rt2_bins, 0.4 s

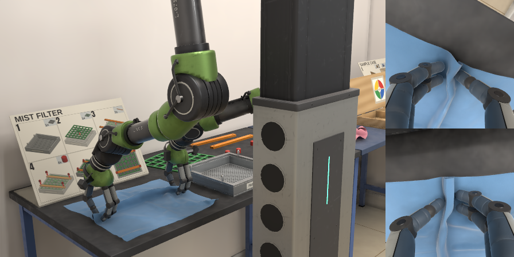R 377 -26 17, 1 1 -100, -100 2 -1, 16, tips 0 -16 145, 12 17 146, -12 16 146. L 384 255 17, 1 0 -100, 95 32 1, 16, tips 0 16 145, 12 -16 146, -12 -17 146. Base. Camera -708 886 559, 72 -65 -24, -68 -74 -3

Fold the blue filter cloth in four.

0 128 128 128 128 128 128 247 128 133 127 128 124 128 128 124 128 128 128 128 128 128 128 251 128 123 128 128 132 128 128 132 128 128 128 128
